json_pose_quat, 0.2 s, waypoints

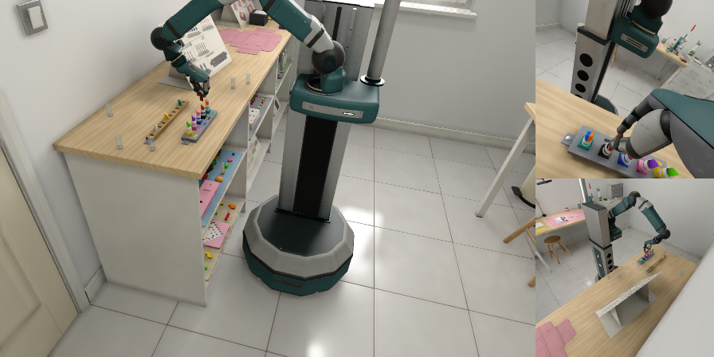R 110 -447 915, -24 -1 -97, 15 99 -5, 1, tips 16 34 125, 16 58 126, 6 44 68. Base. Camera 1305 57 1526, -77 -14 -62, -23 97 6
{"arm": {"position": [0.110, -0.447, 0.915], "rotation": [0.122, -0.079, -0.989, 0.013], "gripper": 0.001, "thumb": [0.016, 0.034, 0.125], "index": [0.016, 0.058, 0.126], "middle": [0.006, 0.044, 0.068]}, "base": [0.000, 0.000, 0.000]}

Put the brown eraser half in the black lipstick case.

{"arm": {"position": [0.108, -0.443, 0.898], "rotation": [0.094, -0.037, -0.995, -0.015], "gripper": 0.000, "thumb": [0.015, 0.039, 0.124], "index": [0.017, 0.054, 0.125], "middle": [0.006, 0.043, 0.069]}}
